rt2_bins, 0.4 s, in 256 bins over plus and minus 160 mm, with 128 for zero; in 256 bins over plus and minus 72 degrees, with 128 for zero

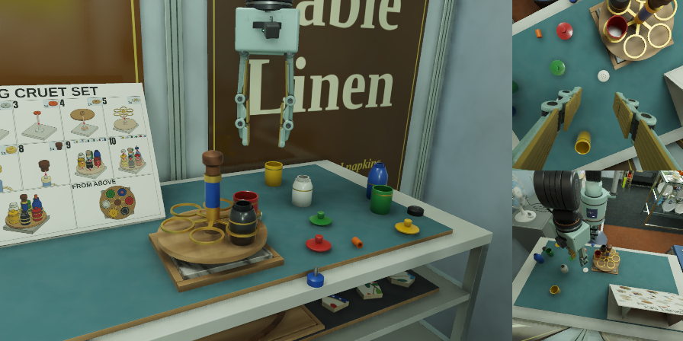R 884 50 192, -2 1 -100, 53 85 0, 62. Camera 174 451 381, 83 -45 -32, -47 -88 3

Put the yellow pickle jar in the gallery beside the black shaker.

0 183 85 102 128 128 116 166
